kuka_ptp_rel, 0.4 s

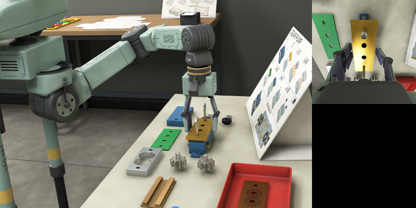R joints -67 106 74 112 69 98 41, 649 59 921, 0 0 -100, 100 0 0, 63. Torso joints 574. Base. Camera 920 -1076 1406, -31 89 -34, 95 31 -7

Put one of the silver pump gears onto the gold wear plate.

PTP_REL {A1 0.13, A2 0.85, A3 -1.10, A4 -0.95, A5 -1.09, A6 0.93, A7 0.27}
GRIP(65.7)
